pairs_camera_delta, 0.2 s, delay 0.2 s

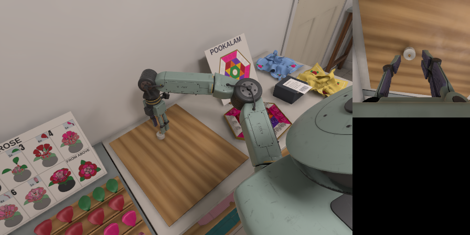R -75 38 966, 12 72 68, 75 38 -54, 51. Base. Camera 761, -12 -72 -68

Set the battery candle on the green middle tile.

position x=-5 y=+11 z=+11 rotation rx=+0.2 ry=-0.3 rz=+0.2 | base forward=+0 left=+0 turn_left=+0.0
